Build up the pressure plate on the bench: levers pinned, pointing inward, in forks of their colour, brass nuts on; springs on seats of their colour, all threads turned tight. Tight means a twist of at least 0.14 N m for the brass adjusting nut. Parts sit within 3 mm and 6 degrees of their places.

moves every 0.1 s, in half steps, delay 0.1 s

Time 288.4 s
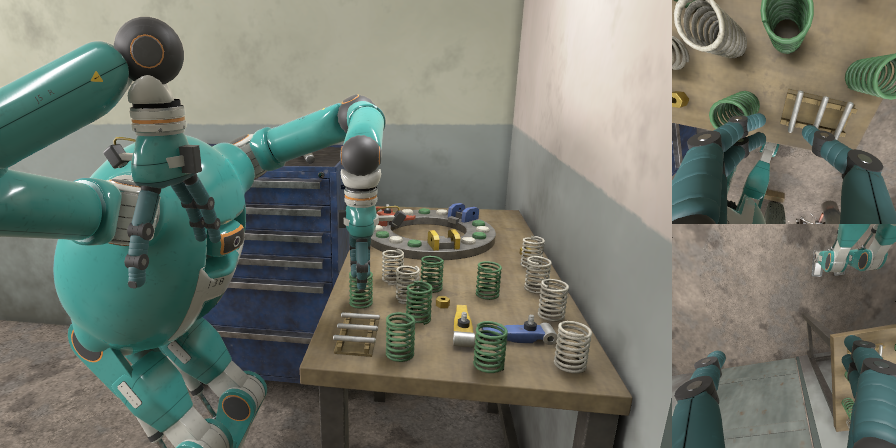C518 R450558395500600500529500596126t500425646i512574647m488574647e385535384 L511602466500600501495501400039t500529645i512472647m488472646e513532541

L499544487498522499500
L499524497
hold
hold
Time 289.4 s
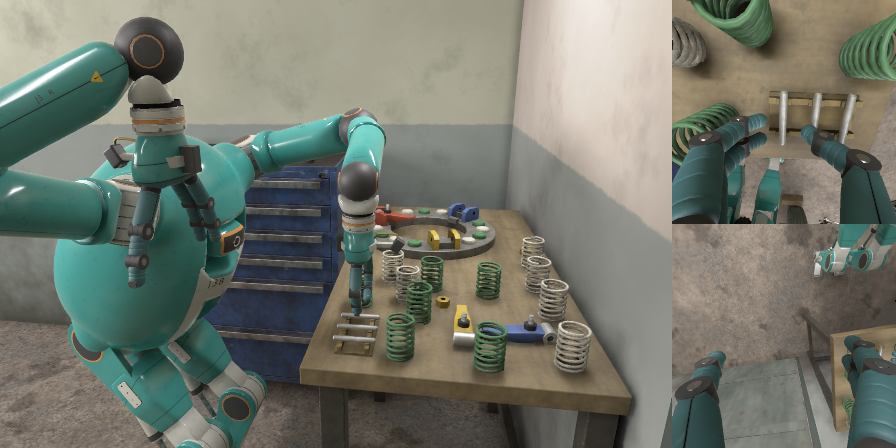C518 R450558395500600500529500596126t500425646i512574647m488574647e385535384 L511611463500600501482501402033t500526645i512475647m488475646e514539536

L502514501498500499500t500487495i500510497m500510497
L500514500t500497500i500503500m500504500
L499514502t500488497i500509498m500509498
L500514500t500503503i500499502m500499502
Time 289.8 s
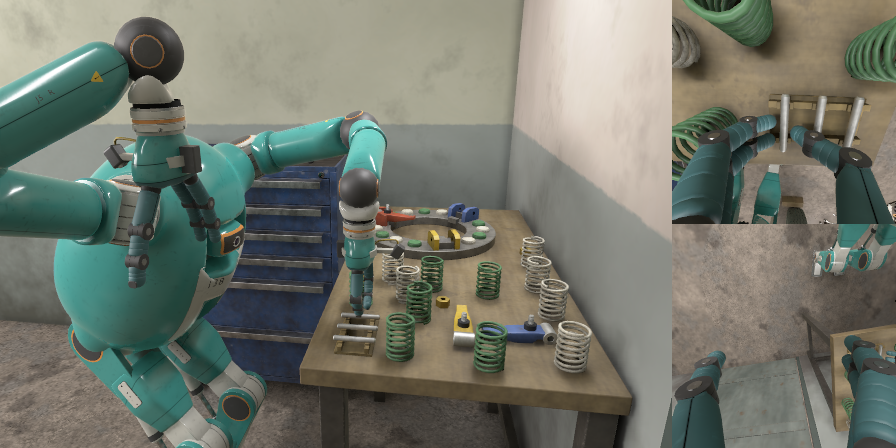C518 R450558395500600500529500596126t500425646i512574647m488574647e385535384 L511613464500600500482500402015t500516643i512483645m488483645e515541537

L500516500t500496499i500503499m500503499
L500514500t500487494i500511496m500511496
L500512500t500503501i500499501m500499501
L500508500t500506503
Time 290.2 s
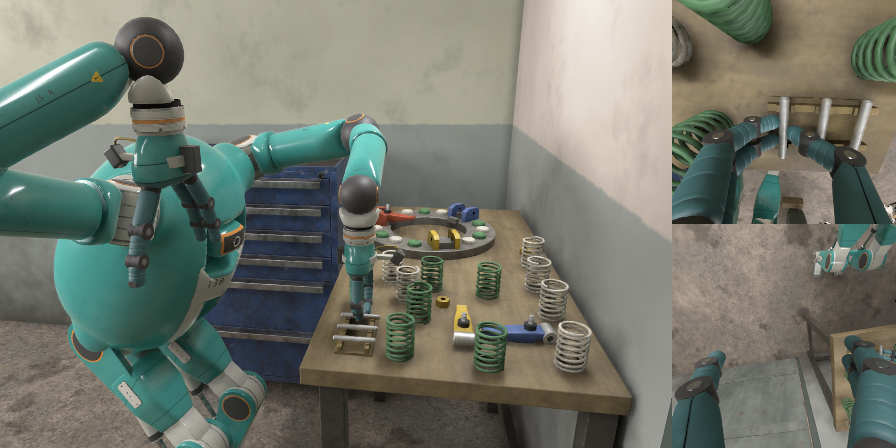C518 R450558395500600500529500596126t500425646i512574647m488574647e385535384 L511617464500600500482500402004t500510642i512489644m488489644e515542537

Lt500509504i500494503m500494503
Li500497501m500497501
Lt500501500m500499500
Lt500495500i500505500m500505500
hold
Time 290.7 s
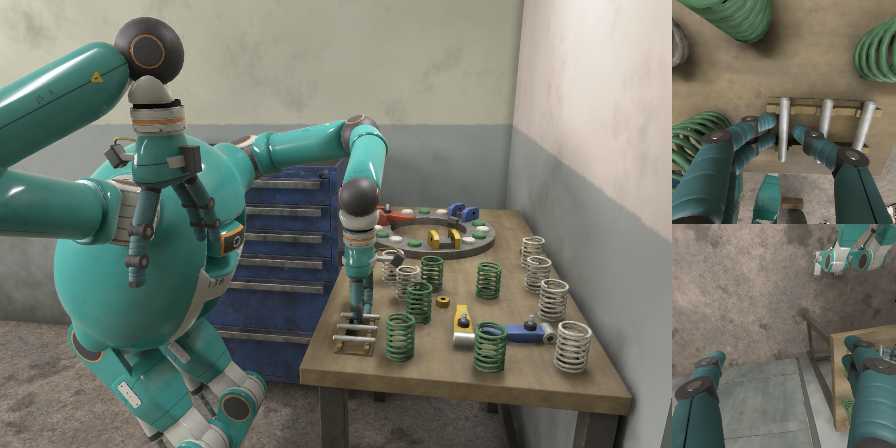C518 R450558395500600500529500596126t500425646i512574647m488574647e385535384 L511618464500600500482500402018t500518646i512483647m488483647e515543537

Lt500495500i500505500m500505500
Lt500496499i500503499m500503499
Lt500488494i500510496m500509496
Lt500481490i500515493m500515493
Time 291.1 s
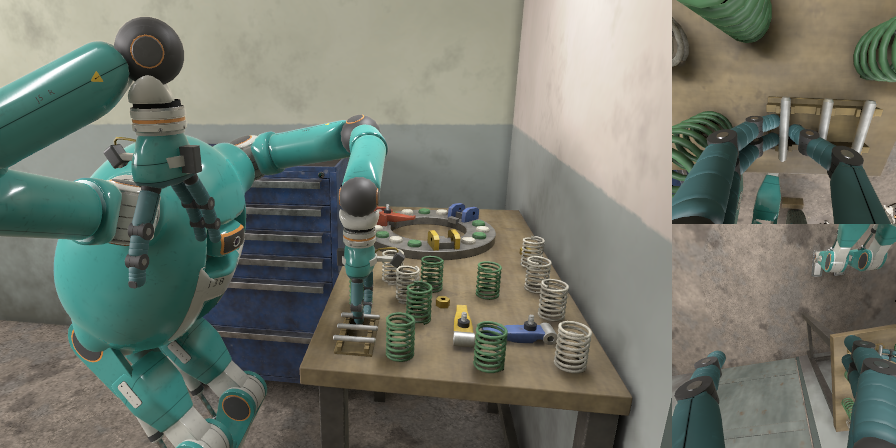C518 R450558395500600500529500596126t500425646i512574647m488574647e385535384 L511618464500600500482500402008t500513646i512488647m488488647e515543537

L500496500t500481490i500515493m500515493
L499478502499506502500t500480490i500516493m500516493
L500452504500514500500t500480489i500517492m500517492
L504422518500524500500t500489495i500510496m500509496
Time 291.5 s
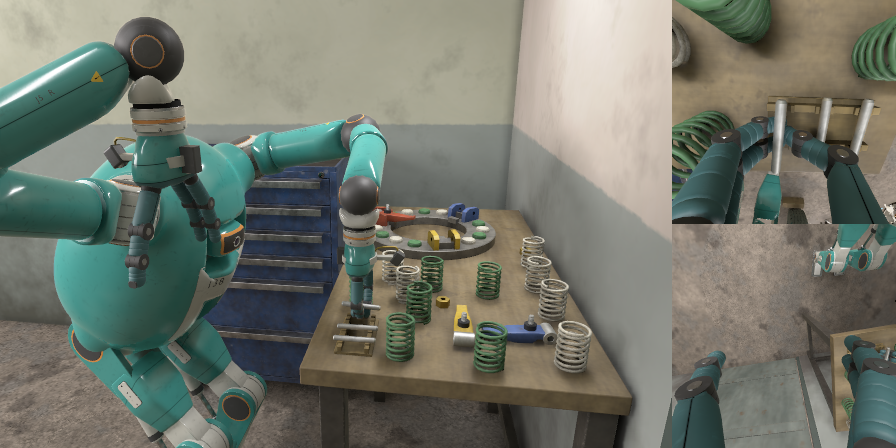C518 R450558395500600500529500596126t500425646i512574647m488574647e385535384 L511616464500600500480500402000t500502640i512496643m488496643e515542537

L504404536500534500500t500493497i500507498m500507498e499446547
L507410567500540500500t500496499i500504499m500504499
L509430595500542500500t500498499i500503499m500503499
L511462613500546500500t500500501i500501500m500501500
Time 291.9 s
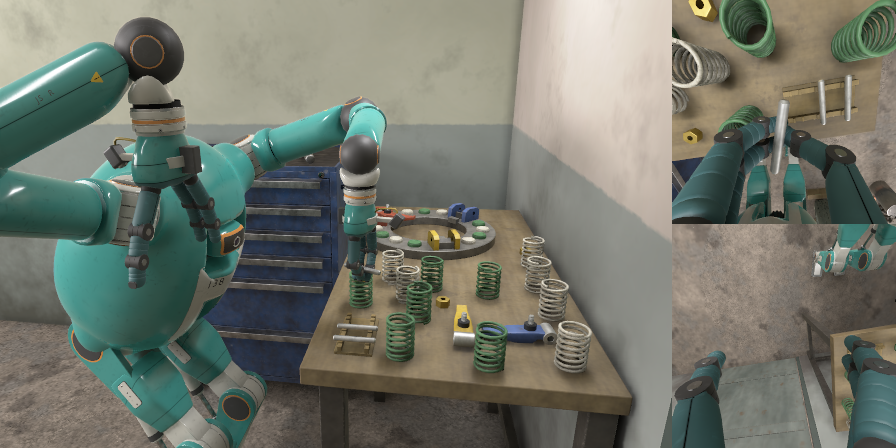C518 R450558395500600500529500596126t500425646i512574647m488574647e385535384 L512598472500600499458500409000t500502641i512496644m488496644e515532547

L512488622500548500500t500502501i500499500m500499500
L511508624500548500500t500503502i500498501m500498501e505508624
L511516624502550501500t500504502i500498501m500498501e496512625
L511518624502552501500t500504502i500498501m500498501e486518623
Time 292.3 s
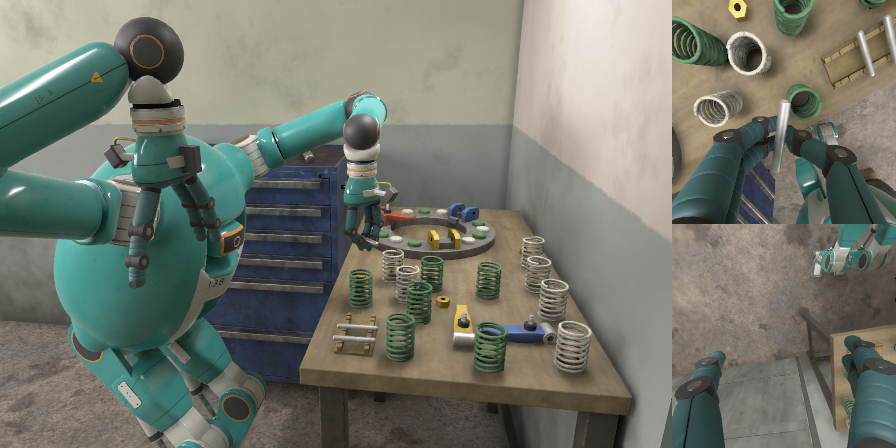C518 R450558395500600500529500596126t500425646i512574647m488574647e385535384 L514593495501600498433499426000t500504643i512495645m488495644e518531573

L511518624500552500500t500504501i500498501m500498501e474520627
L510520626500550500500m500498501e462522624
L511518624500550500500i500498501e449518618
L511518624502552501500
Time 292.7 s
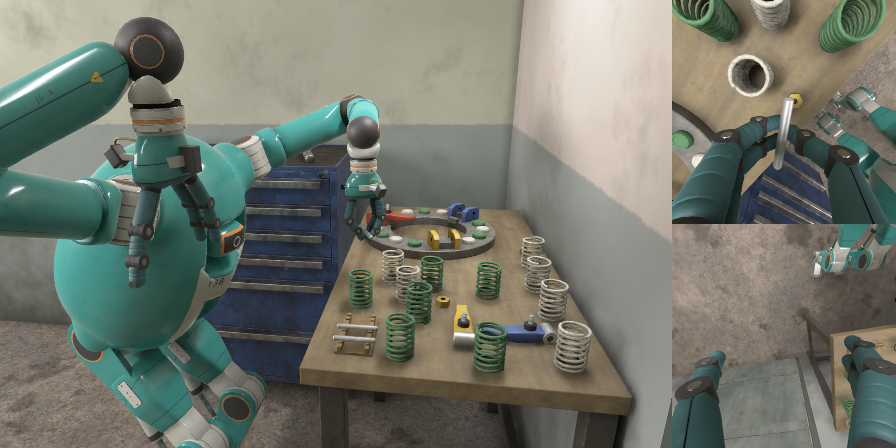C518 R450558395500600500529500596126t500425646i512574647m488574647e385535384 L516598525500600498408500461000t500509644i512492646m488492646e512536601

L511518624502552501500i500499500m500499500
L511518624500550500500t500501501
L511518624500548500500
L511518624500546500500
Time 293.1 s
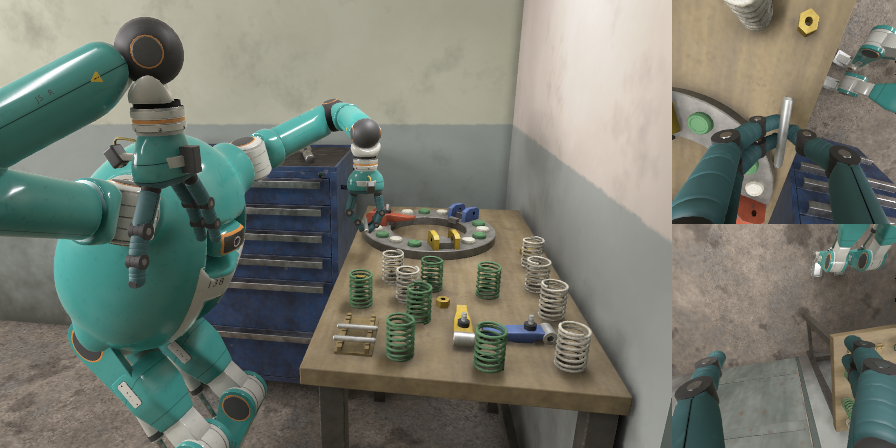C518 R450558395500600500529500596126t500425646i512574647m488574647e385535384 L519602552500600497400500498001t500509645i512491646m488491646e496540625

L512520622502544501500
L511522613502540501500
L510522600500534500500
L507522571501524498500
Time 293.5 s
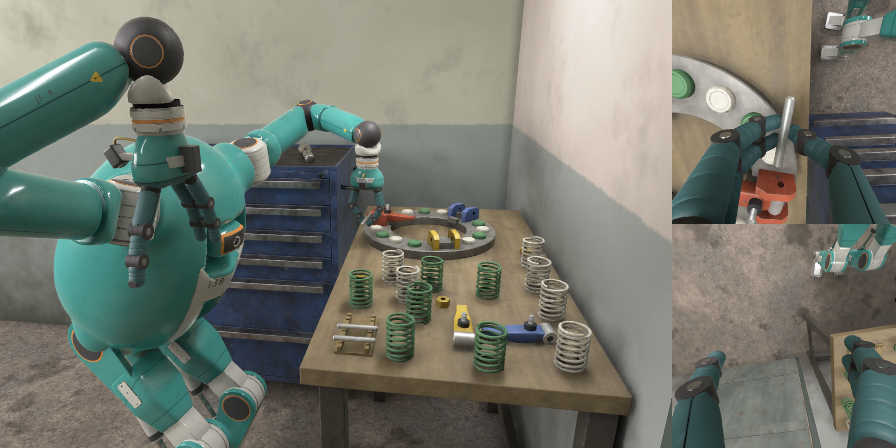C518 R450558395500600500529500596126t500425646i512574647m488574647e385535384 L521606578498600497404499529002t500511646i512491646m488491646e477541639

L503520544503516499500
L502512518
L502502505500502500500
hold
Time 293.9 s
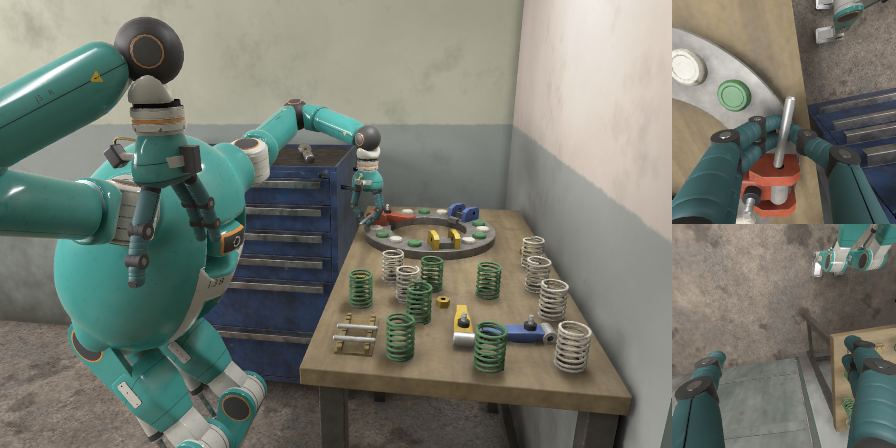C518 R450558395500600500529500596126t500425646i512574647m488574647e385535384 L522610589499600498409500541002t500511646i512491646m488491646e469540642

hold
L496490482500494500500
L497482458500486500500
L493478427499474502500
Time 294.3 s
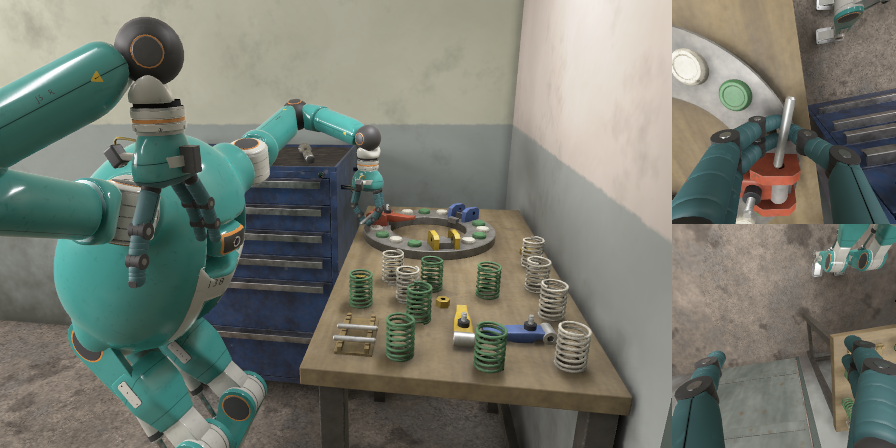C518 R450558395500600500529500596126t500425646i512574647m488574647e385535384 L522609588499600497408500540002t500511646i512491646m488491646e470540641

L492478401497464501500
L490480385496456500500
L489484381496452500500e585498444
L487486380496450500500e585490434
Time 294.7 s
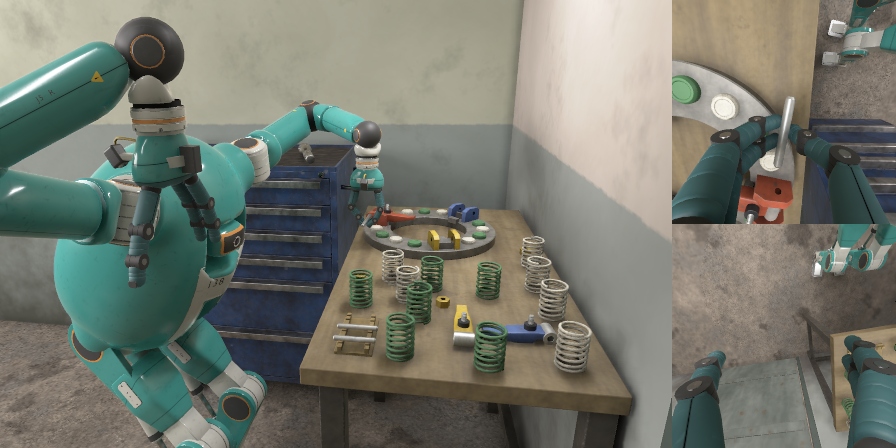C518 R450558395500600500529500596126t500425646i512574647m488574647e385535384 L520605568499600496401500516002t500511646i512491646m488491646e483541635

L489484381496448500500e582488424
L487486380496446500500e579490414
L487486380496444500500e574488406
L489484381496444499500e565484401
